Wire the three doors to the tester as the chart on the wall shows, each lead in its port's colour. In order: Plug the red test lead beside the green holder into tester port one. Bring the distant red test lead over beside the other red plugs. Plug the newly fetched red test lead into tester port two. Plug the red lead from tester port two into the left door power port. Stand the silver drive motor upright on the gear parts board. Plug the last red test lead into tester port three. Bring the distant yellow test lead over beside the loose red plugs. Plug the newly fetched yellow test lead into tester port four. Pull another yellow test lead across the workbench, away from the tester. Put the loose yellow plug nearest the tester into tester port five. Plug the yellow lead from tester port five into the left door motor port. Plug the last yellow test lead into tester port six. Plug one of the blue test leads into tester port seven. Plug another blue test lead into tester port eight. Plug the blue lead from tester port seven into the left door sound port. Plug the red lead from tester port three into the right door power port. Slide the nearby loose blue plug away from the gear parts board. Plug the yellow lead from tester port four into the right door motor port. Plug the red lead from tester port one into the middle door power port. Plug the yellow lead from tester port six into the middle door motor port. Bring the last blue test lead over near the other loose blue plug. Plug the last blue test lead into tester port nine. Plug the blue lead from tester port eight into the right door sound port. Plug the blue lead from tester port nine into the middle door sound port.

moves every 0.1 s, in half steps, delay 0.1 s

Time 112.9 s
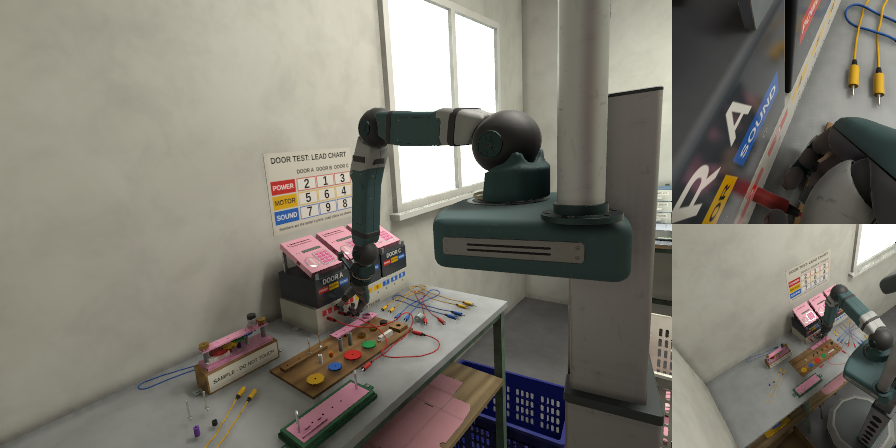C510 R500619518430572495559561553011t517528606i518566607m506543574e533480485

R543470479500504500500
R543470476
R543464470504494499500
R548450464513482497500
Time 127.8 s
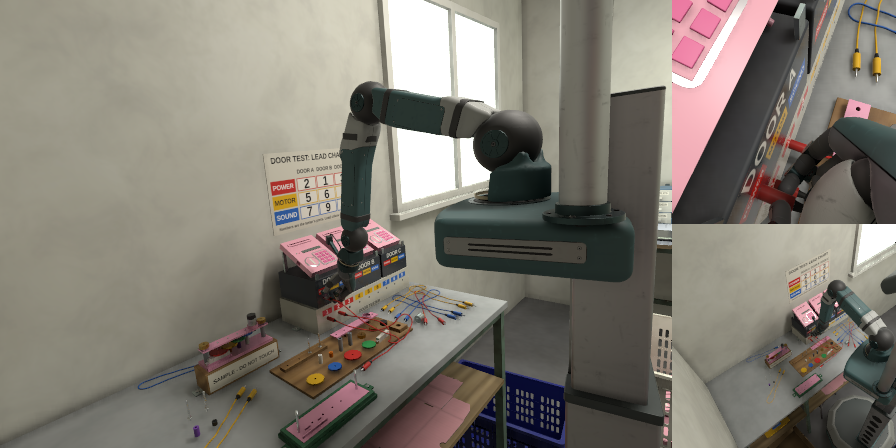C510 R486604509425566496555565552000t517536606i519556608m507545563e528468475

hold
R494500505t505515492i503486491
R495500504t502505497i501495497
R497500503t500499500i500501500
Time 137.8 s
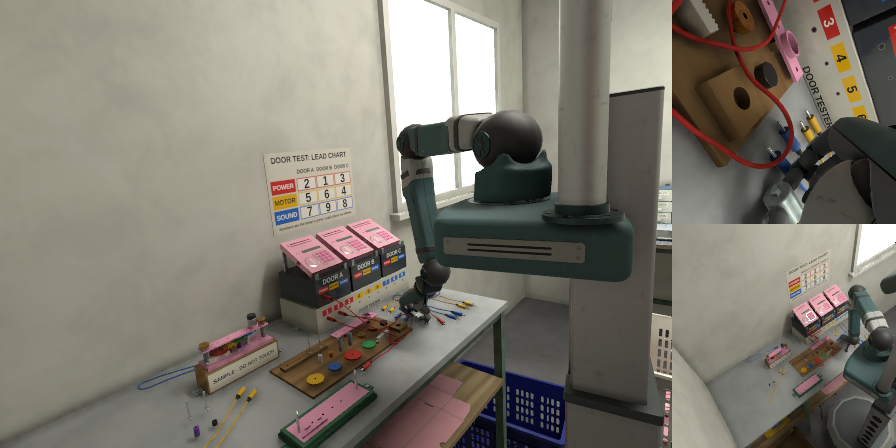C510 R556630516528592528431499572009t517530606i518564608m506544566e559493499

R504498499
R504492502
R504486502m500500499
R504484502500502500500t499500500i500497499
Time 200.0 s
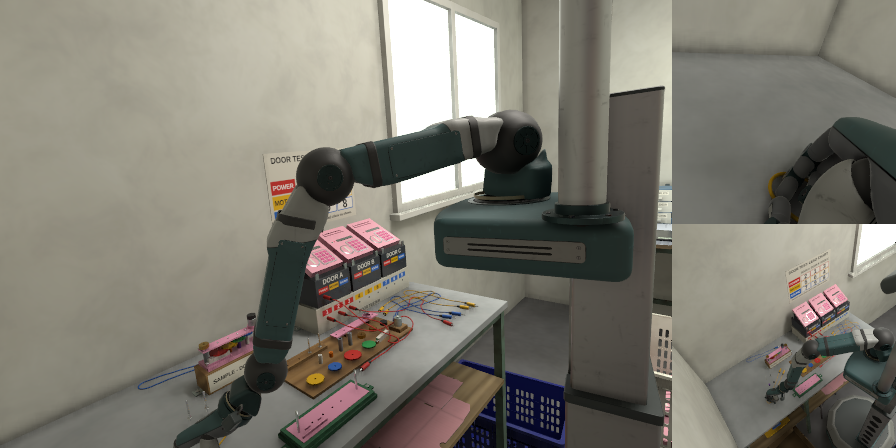C510 R428632379485591462404496528000t519538606i519551608m506543574e499506401

Rt498503501i500496499
Rt498503501
Rt499500500i500499499
Rt499503498i501496497m500500498
Rm500500497
Rm500500497
Rm500500497
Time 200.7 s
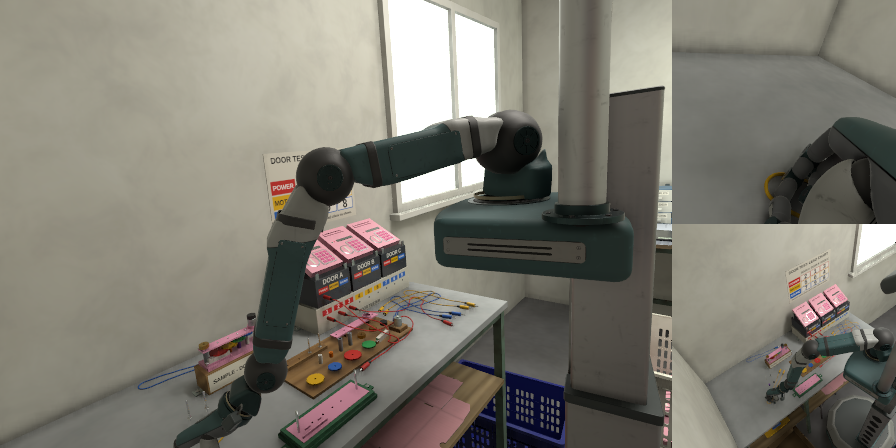C510 R428632379485591462404496528000t519538606i519551608m507543570e499506401

Rm500500497
Rm500500497
Rm500500497
Rm500500497
R503502500
R503496500
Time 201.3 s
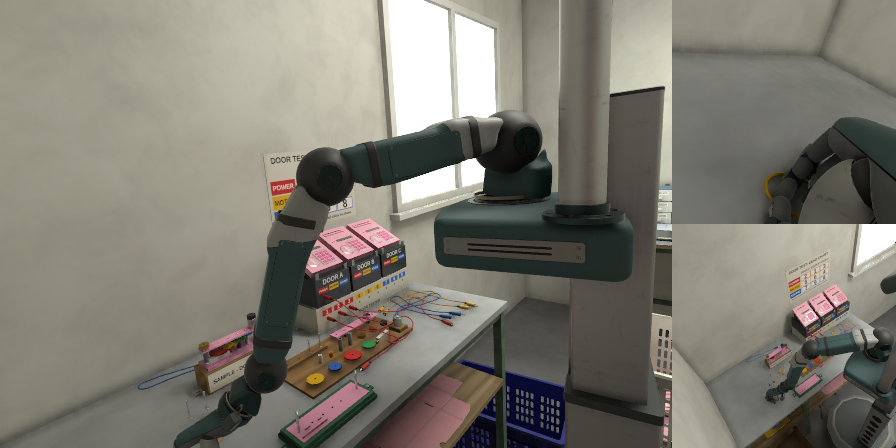C510 R429632379486591462404496528000t519538606i519551608m507543566e499506401

R503488500m500501498
R501480502m500501499
R501468502t499502499i500497498m500501500
R500460500m500500502
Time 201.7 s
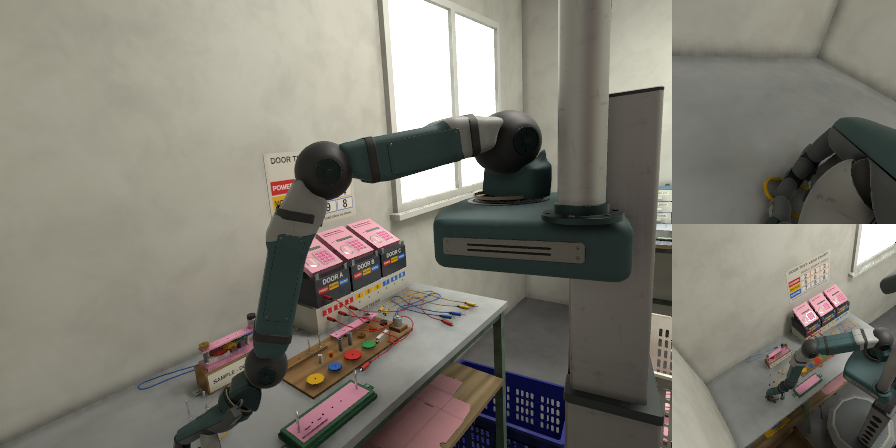C510 R429628379485591462404496528000t519538606i519551608m507544565e499501401

R500462500m500500503
R500470500
R499482498
hold
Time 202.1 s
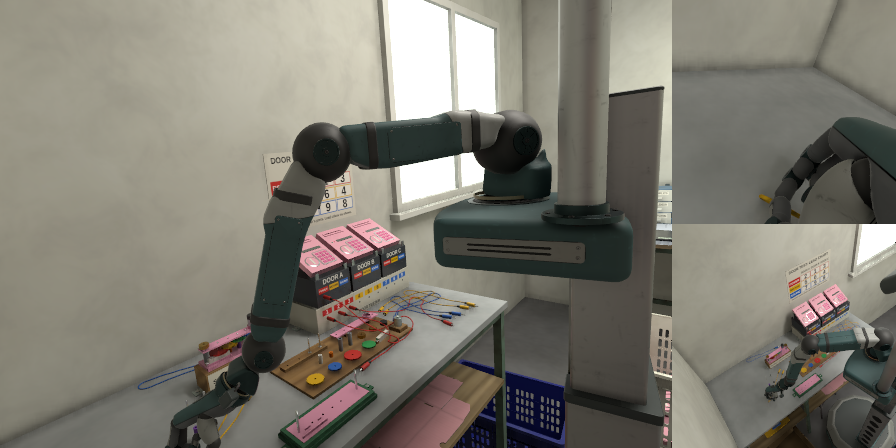C510 R429622379485591462404496528000t519538606i519551608m507544567e499495401

hold
hold
hold
hold
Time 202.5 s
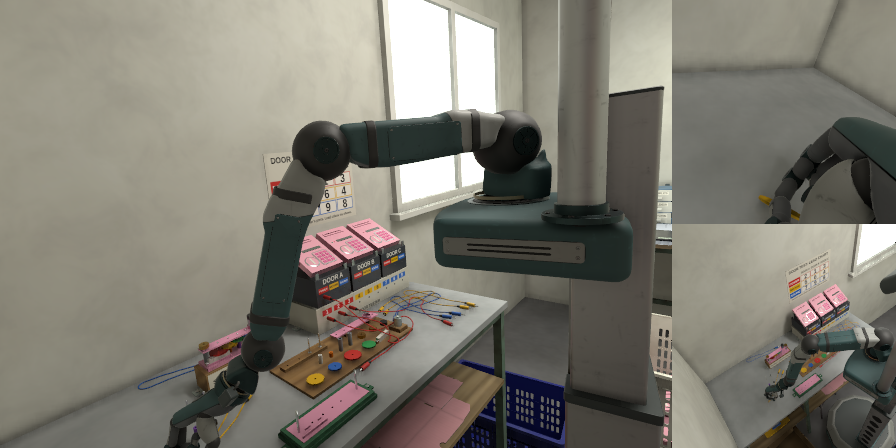C510 R429622379486591462404496528000t519538606i519551608m507544567e499495401

R501496502
R501492504502500499500
R502484509502500496500
R505478512500502494500
R509466516502502493500
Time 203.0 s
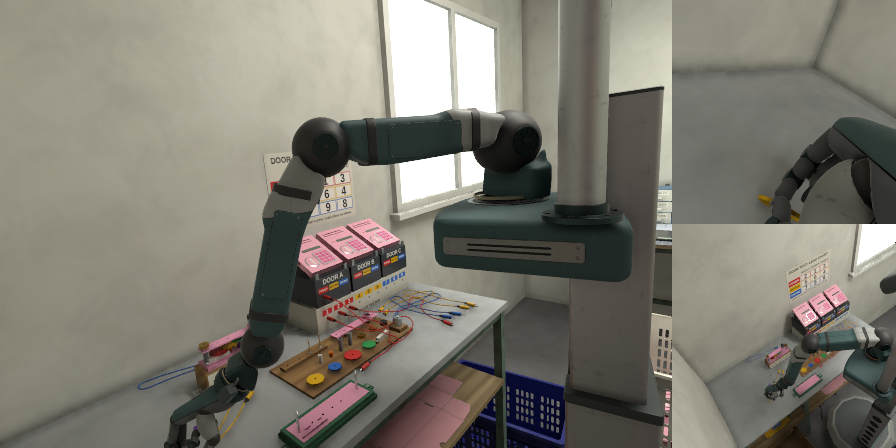C510 R429619380487592463404498528000t519538606i519551608m507544567e499491402

R510456523503502492500
R511444531503504492500
R510434536502504490500
R513424545502506490500
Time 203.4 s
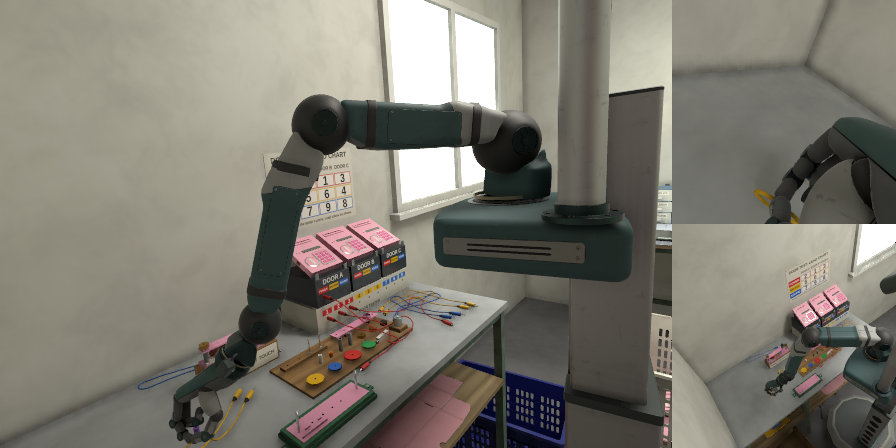C510 R431609386491593464405503530000t519538606i519551608m507544567e501479405

R515416553502508490500
R516408561502510490500
R515404566502510490500t500503499i501496498
R515404566502512493500m500500499
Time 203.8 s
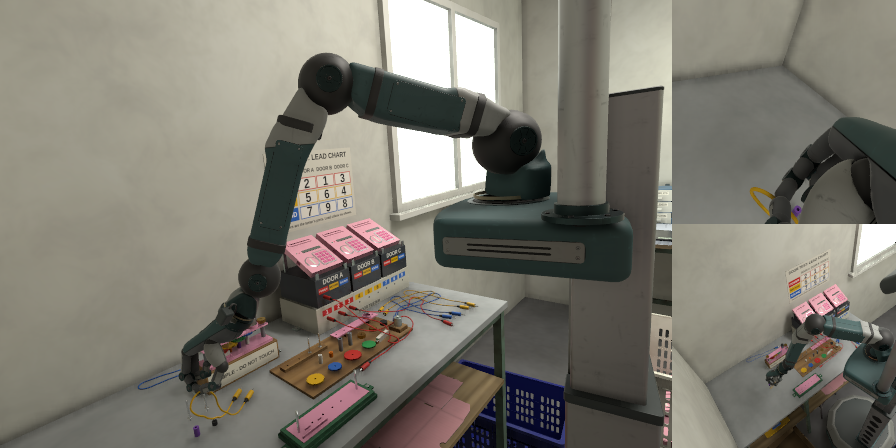C510 R434591397495594466407508537000t519538606i519551608m507544567e507460412

R514408568500512494500m500500498
R512414566499512496500i501496497
R510422563500512497500t499504498m500500498
R509426559499512498500
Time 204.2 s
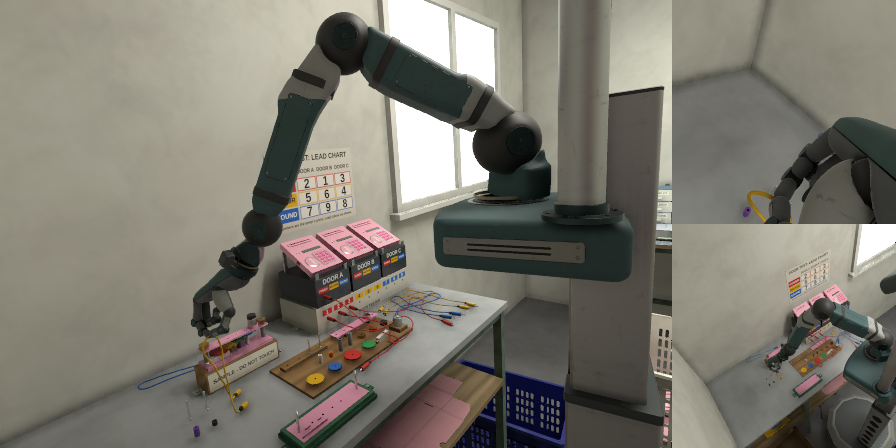C510 R437573410495594467411511545000t519538606i520551608m507544566e516446419

R506430556499512498500
R508430552499512498500
R511430549497512500500t499503499
R514428543497514500500t499502499i500497498m500500501
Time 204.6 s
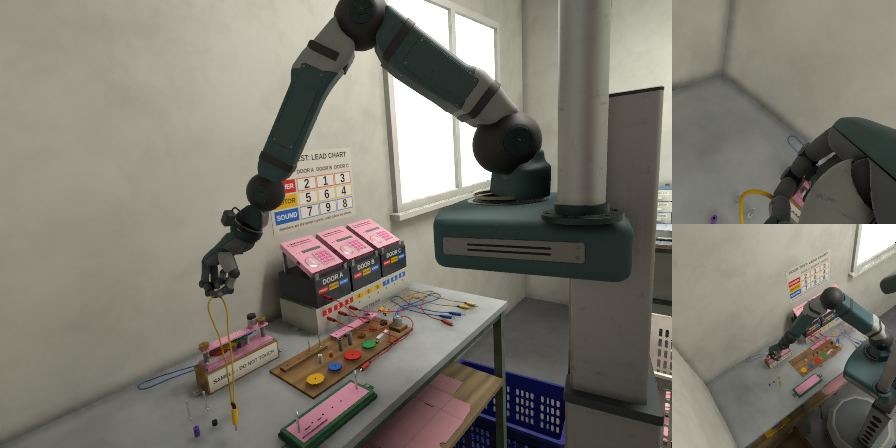C510 R439558421492594466416512552000t519538606i520551608m507544565e525436423

R516428537497514500500m500500502
R519430531497512500500
R518430527497512500500m500500502
R517432525494512500500
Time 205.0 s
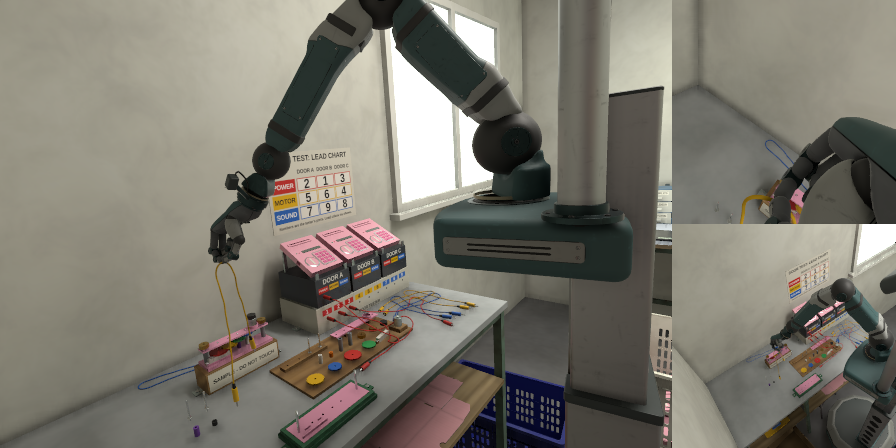C510 R442543428488593465421513560000t519538606i519551608m507544566e536428424

R518436521494510500500
R517442517497510500500
R516448515497508500500
R514460509497506500500
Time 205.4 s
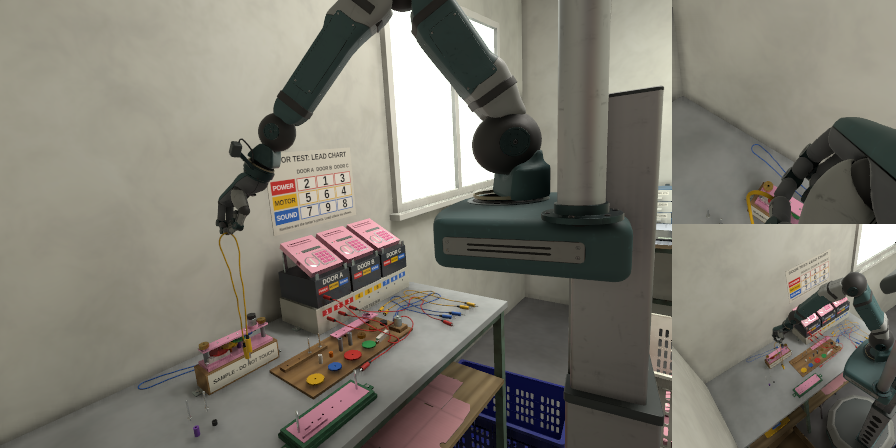C510 R446529433485592463426514566000t519538606i519551608m507544567e546423424

R511470506497504500500
R505482503
R503488503500502500500
hold
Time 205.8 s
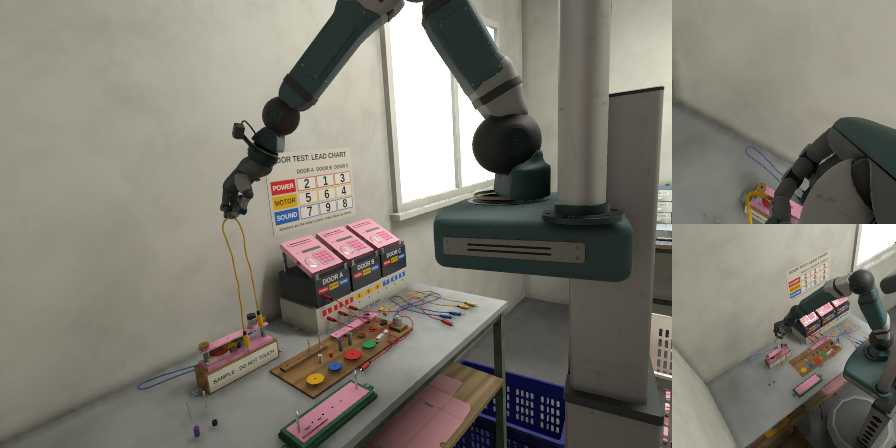C510 R448524434484591462428515567000t519538606i519551608m507544567e550421424

hold
hold
R500500500500500500500
hold
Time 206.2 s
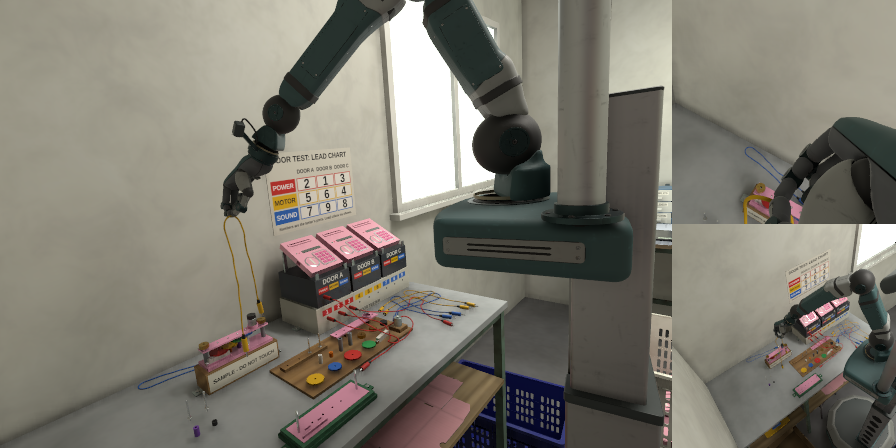C510 R448524434484591462428515568000t519538606i519551608m507544567e550421424

hold
hold
hold
hold
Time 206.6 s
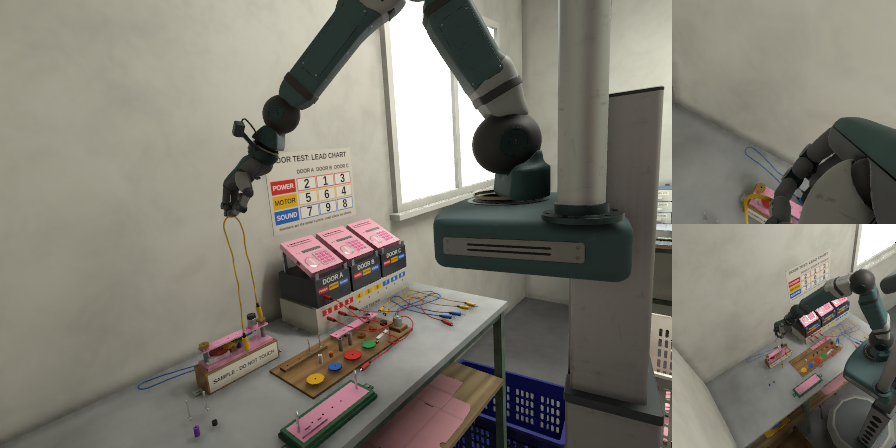C510 R448524434484591462428515568000t519538606i519551608m507544567e550421424

hold
hold
hold
hold
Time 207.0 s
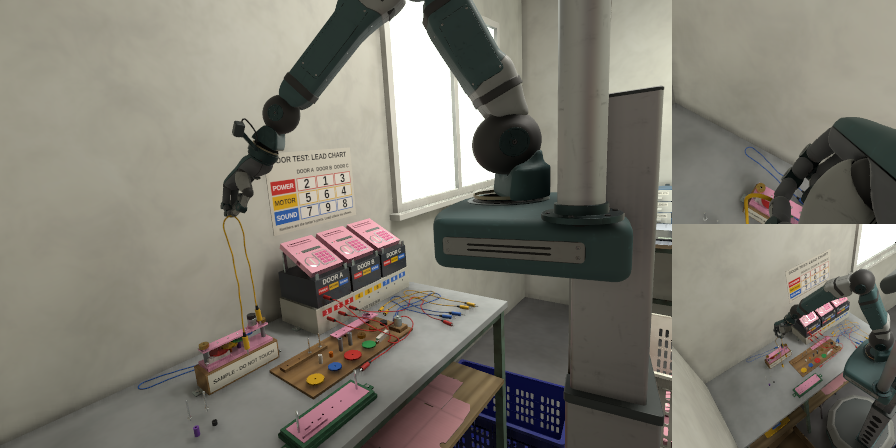C510 R448524434484591462428515568000t519538606i519551608m507544567e550421424

hold
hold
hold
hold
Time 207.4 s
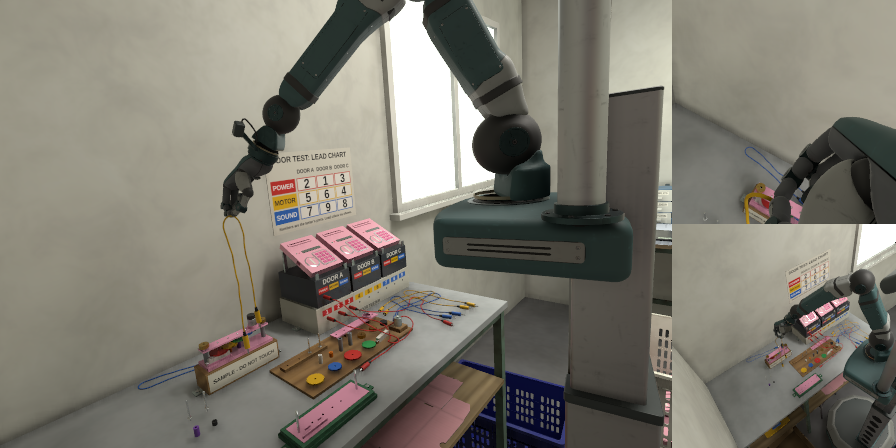C510 R448524434484591462428515568000t519538606i519551608m507544567e550421424

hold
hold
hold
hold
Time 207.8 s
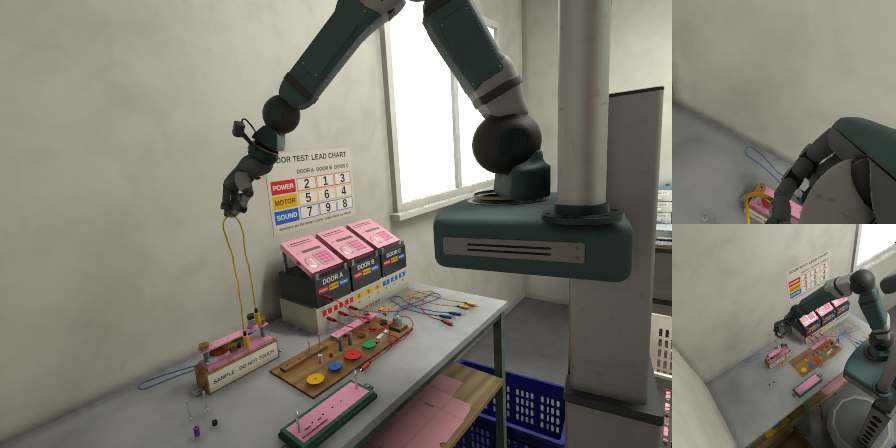C510 R448524434484591462428515568000t519538606i519551608m507544567e550421424

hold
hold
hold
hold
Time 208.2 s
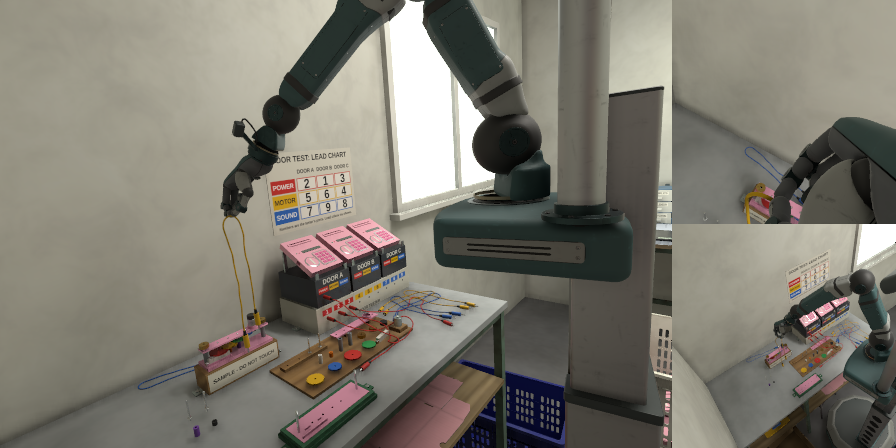C510 R448524434484591462428515568000t519538606i519551608m507544567e550421424

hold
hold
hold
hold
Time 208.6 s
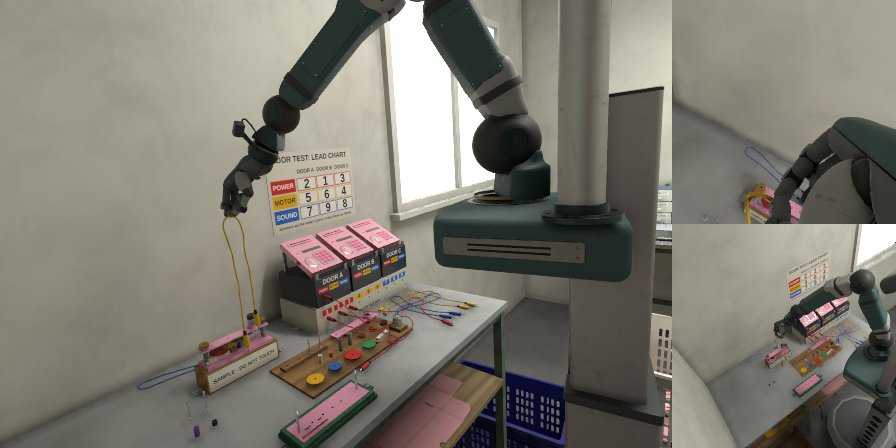C510 R448524434484591462428515568000t519538606i519551608m507544567e550421424

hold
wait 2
R504498499
R507498499499502498500
R517500501497504497500
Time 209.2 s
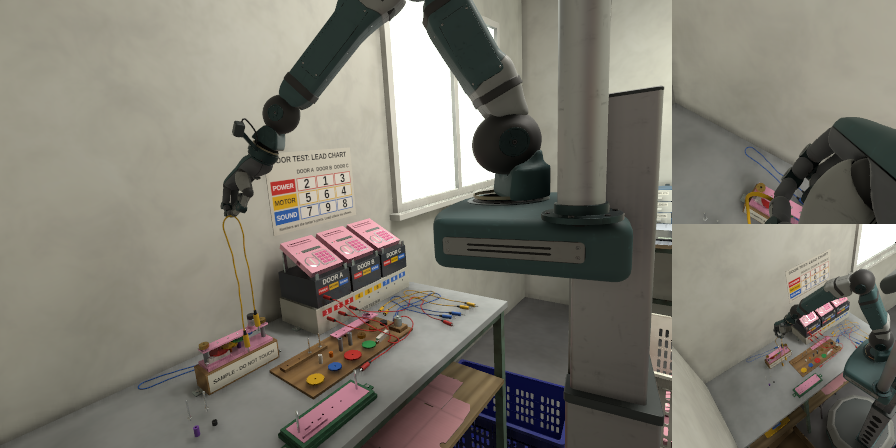C510 R448524434484591462428515568000t519538606i519551608m507544567e550421423

R527500500496506495500
R540498503495510494500
R551500504492512491500
R564500503491516489500
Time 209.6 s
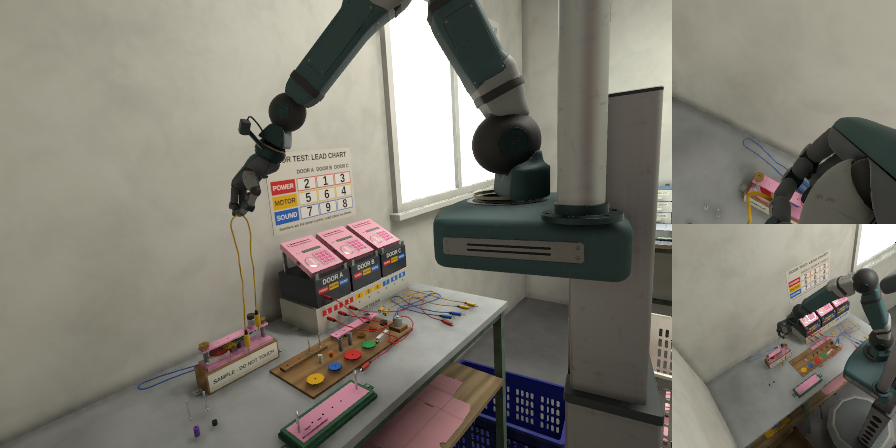C510 R456524434485590459434522572000t519538606i519551608m507544567e555419423

R573500505488520486500
R586500507487524482500
R596500509484528479500
R604502516483534475500
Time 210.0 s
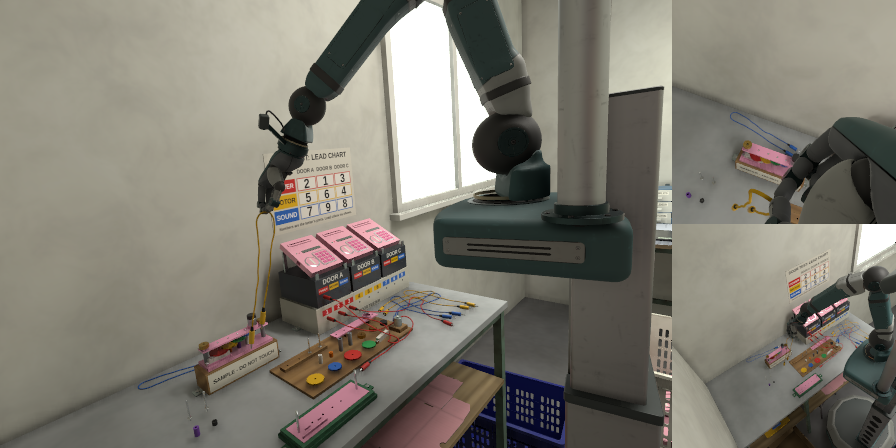C510 R471524435487588454447533578000t519538606i519551608m507544567e566416421

R609504519482538470500t500503499i501496498
R609506522482542468500i501496497m500500499
R606508524481544466500m500500498
R597514527483544465500t499504498
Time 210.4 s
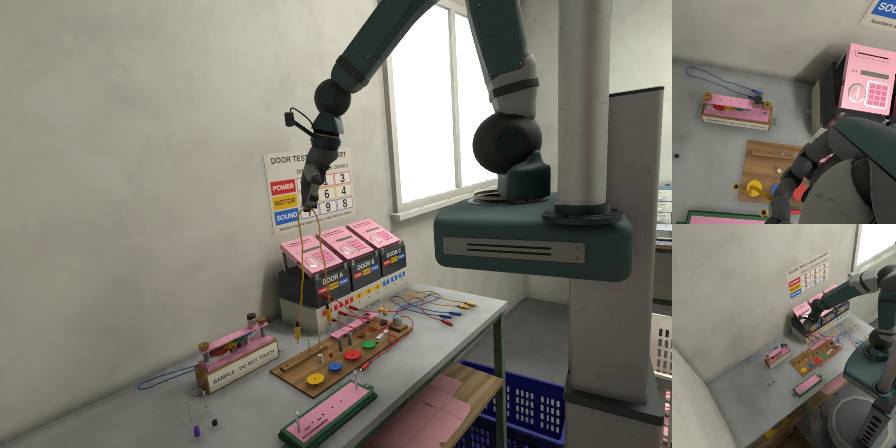C510 R493525437490584446479551583000t519538606i520551608m507544567e577414419

R589520529484542466500m500500498
R577528528485538468500
R568534526487536469500i500495497
R557542522486534472500
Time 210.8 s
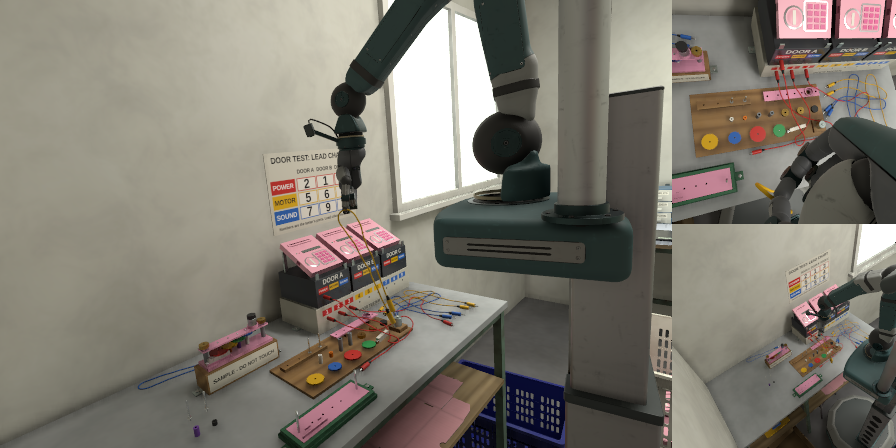C510 R513530443491579439520561576000t519538606i520551608m507544565e576414421

R544548520489528478500
R536554517491522481500
R529558515493520485500
R523562514495516491500
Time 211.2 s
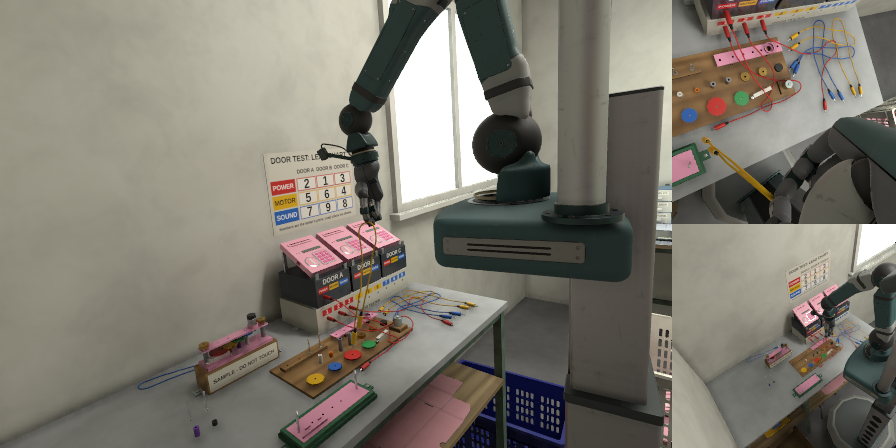C510 R522541448491575435542562566000t518538606i519551608m507544565e567416428

R520564517496512495500
R520564517497508497500
R521564518499508498500
R523562523500510500500
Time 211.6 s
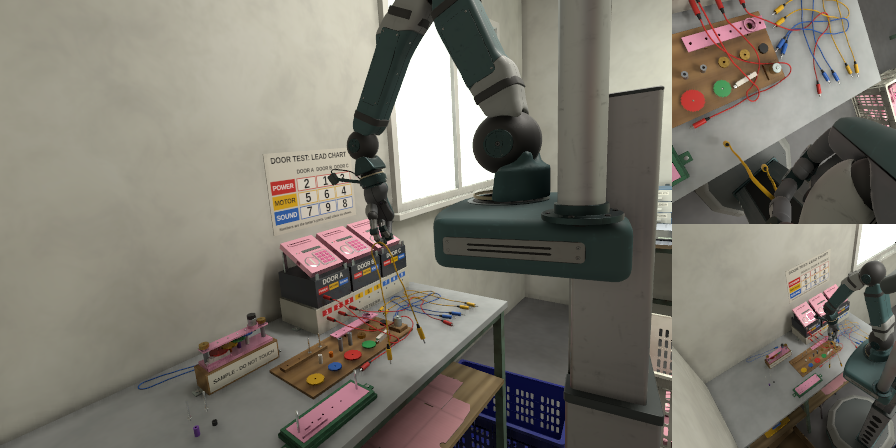C510 R527555452488574434548563561000t518538606i519551608m507544565e557421439

R525562526498512501500
R526562527500510503500
R529562528501510504500
R531560529502510506500
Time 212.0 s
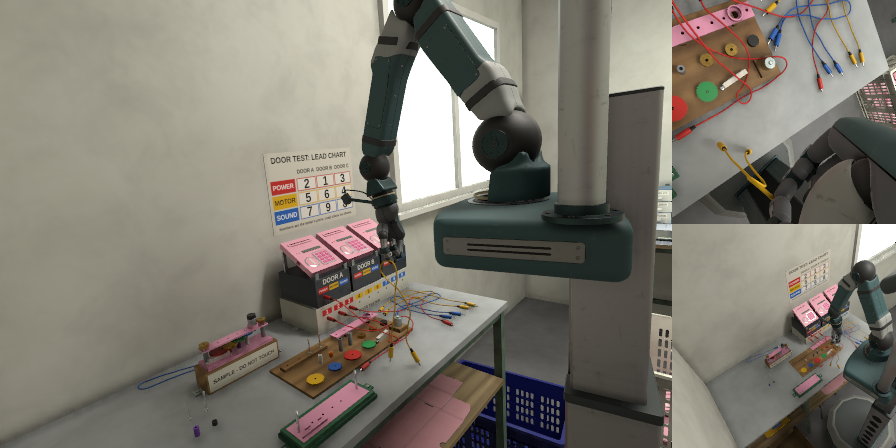C510 R532566458483573434551564557000t518538606i519551608m507544565e552427452

R532560531505512506500
R532562531508510509500
R531562529512510511500
R531562529519510513500
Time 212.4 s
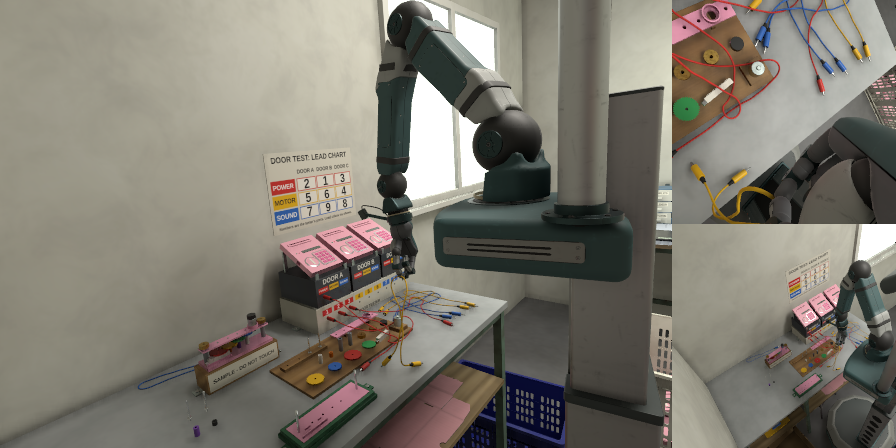C510 R540581466473575439552564556000t518538606i519551608m507544565e552436465

R531564529524508516500
R532564531533508519500
R533562529540508518500
R536560529545508519500
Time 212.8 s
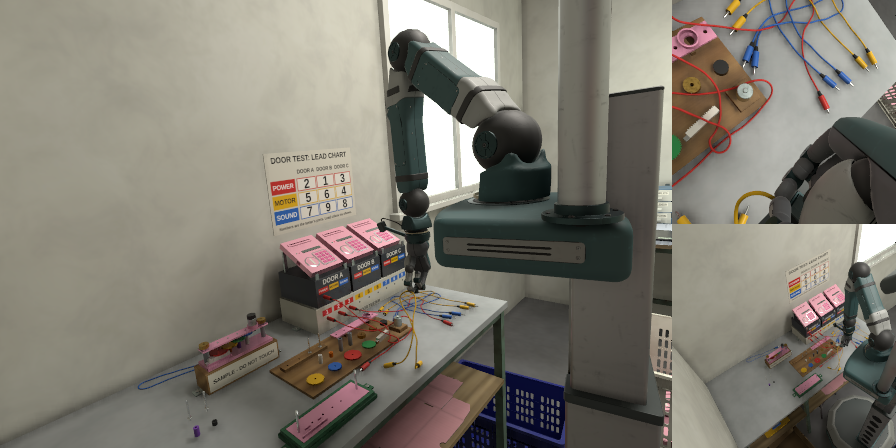C510 R546595474460582458548558566000t518538606i519551608m507544565e554447479

R539560530550506518500
R540558531553506515500
R540556531553508512500
R541556528550508509500
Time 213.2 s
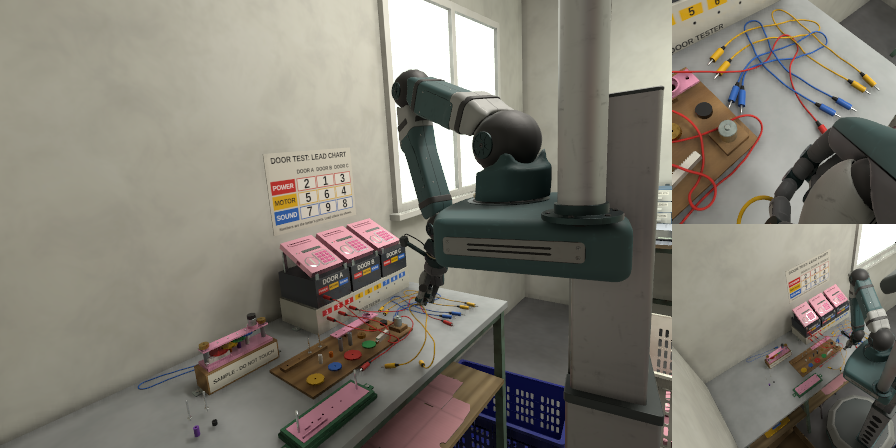C510 R553605480451586486546540580000t519538606i519551608m507544565e559472495

R539554527548506506500
R536552527542506503500
R534548524537506500500
R531544521530506498500
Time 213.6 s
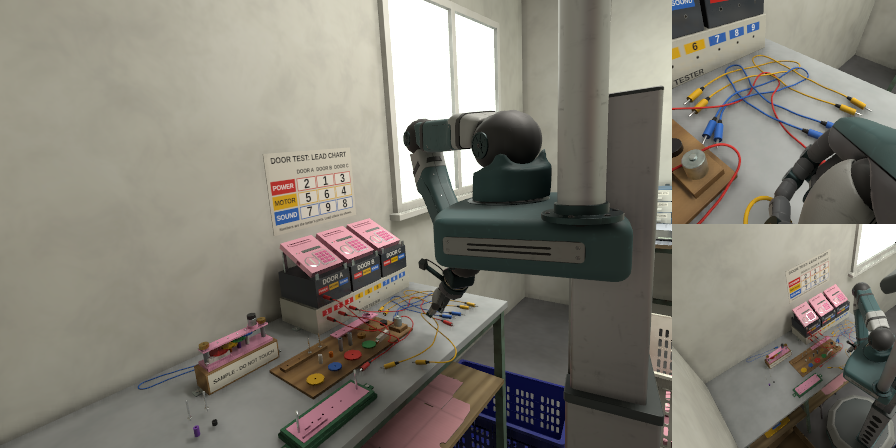C510 R561618487448584517549513586000t519538606i519551608m507544565e567499501

R527538519521506497500
R522532516516504497500t499503498i501496497
R519526513510504496500t499503499
R516522510507502496500t499502499i501497498m500500502
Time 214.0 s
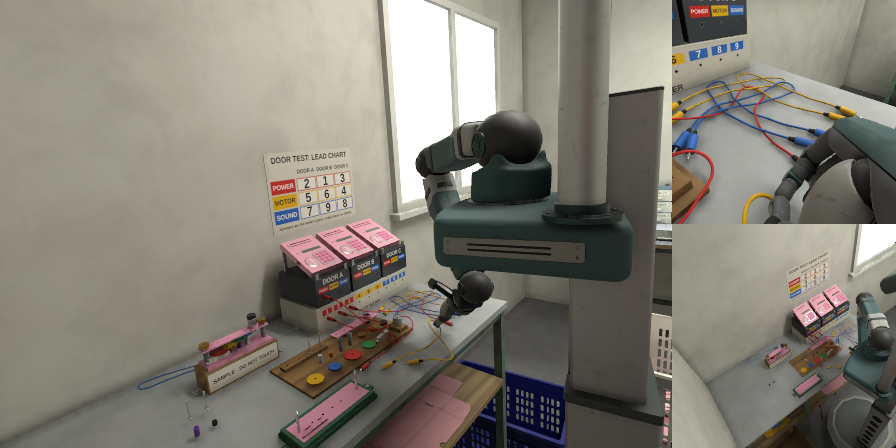C510 R565624491450582528551502586000t519538606i519551608m507544565e573511501

R514516509505502496500
R509512508m500500503
R505506503502502499500
hold
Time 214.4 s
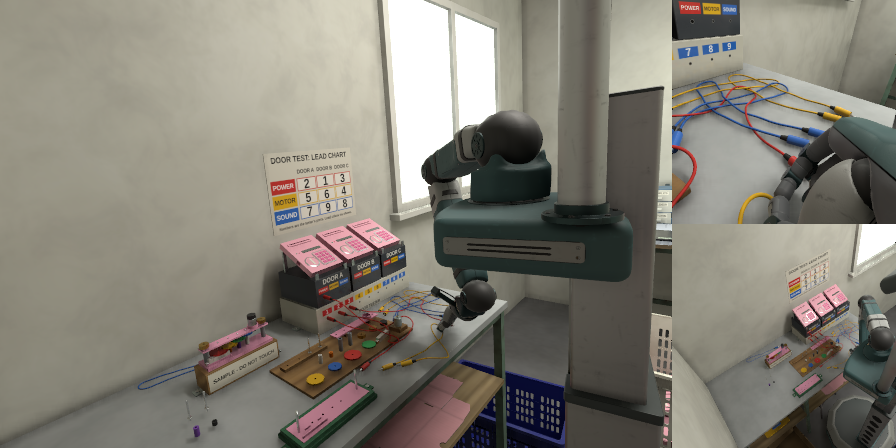C510 R567627492452582531553498585000t519538606i520551608m507544567e576514501

R501500502
hold
hold
hold
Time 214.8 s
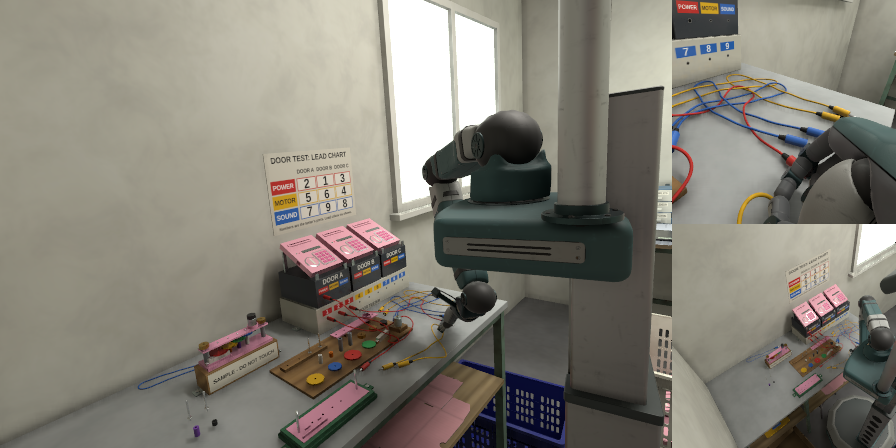C510 R568627493453582532553498585000t519538606i520551608m507544568e576514501

Rt499501499i500499498m500499501
Rt498495500i499506499m500499503
Rt498491500i498514500m499500505
Rt499489501i498515500m500500502
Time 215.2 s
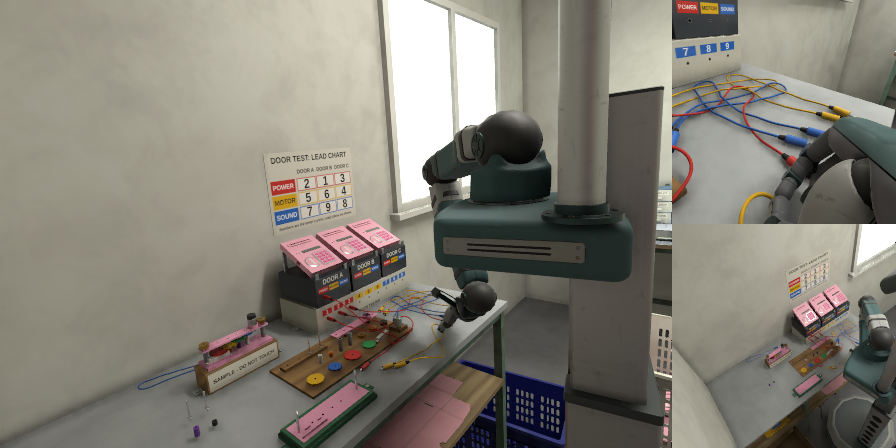C510 R568627493453582532553498585001t518534606i519557607m507543571e576514501

Rt500493501m500500502
Rt500497500i499504500m500500502
hold
Rm500500502
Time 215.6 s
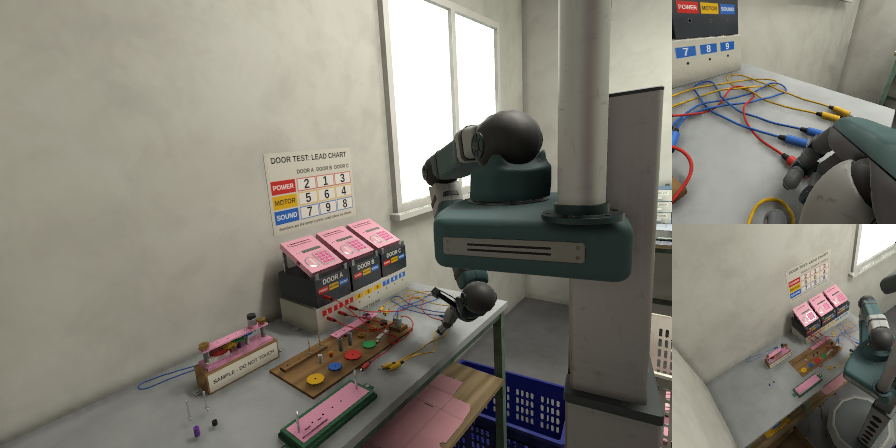C510 R568627493453582532553498585012t518528607i517567608m506543573e576514501

hold
hold
hold
hold
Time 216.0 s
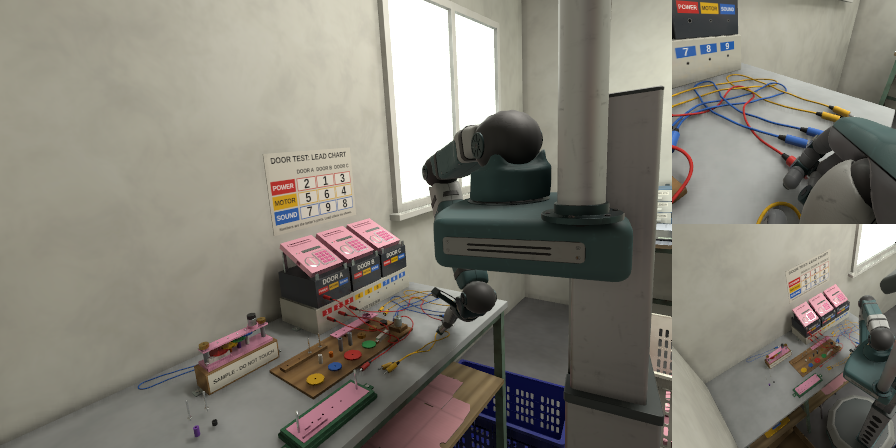C510 R568627493453582532553498585012t518528606i517567608m507543574e576514501

hold
hold
R501486502t499489501i499511500
R505470503t498484509i498520513
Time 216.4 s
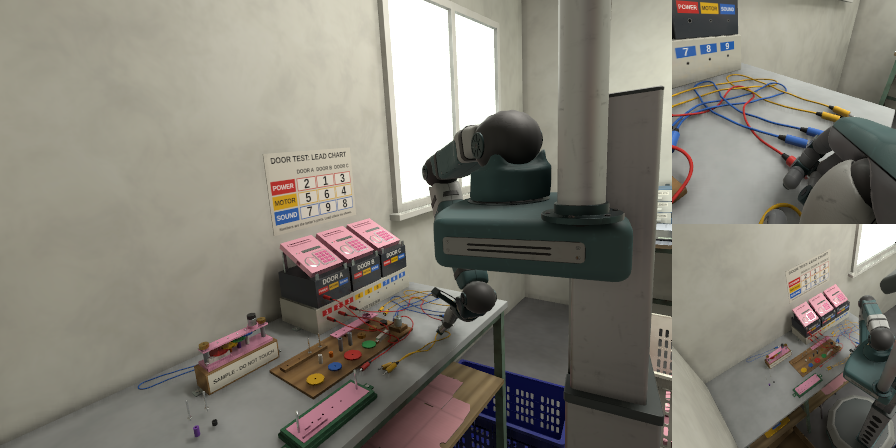C510 R568627493453582532553498585013t518527607i517567608m507543574e576513501

R507458505500502500500t498481515i498517515
R508450506500504500500t499486513
R508446506t499492507i500504504
R505448503500502500500i500503502
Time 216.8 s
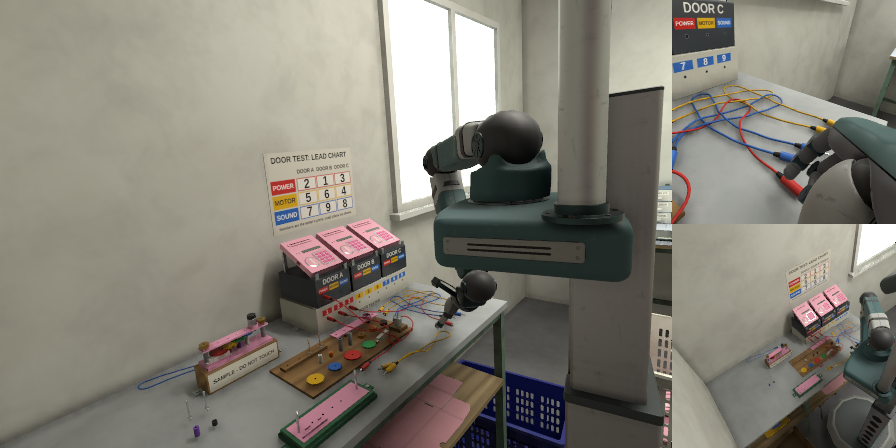C510 R569618494453582532554498584044t516506621i515587623m506543574e578503503

R488464484500496500500
R465484459500486500500t500499501
R441502432500474500500
R424512415500464500500
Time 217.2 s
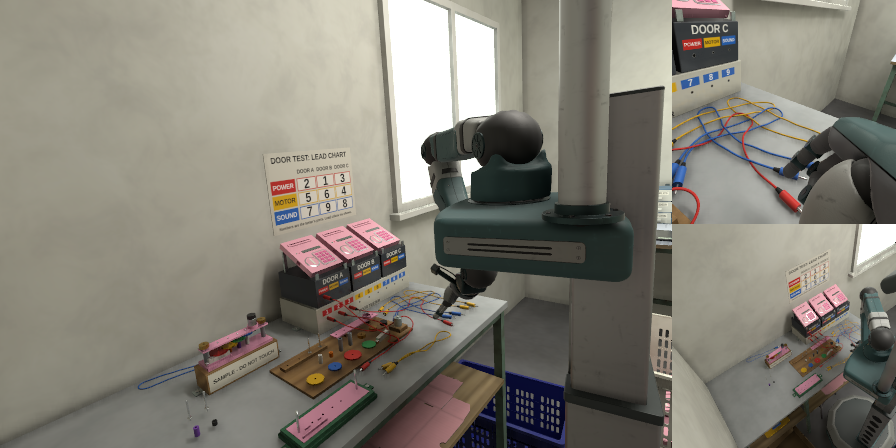C510 R565611488452582529549498587047t515505623i515590624m506543574e570503502

R416516406500456500500
R416516406498450501500
R416516403498446501500
R416518406498442501500
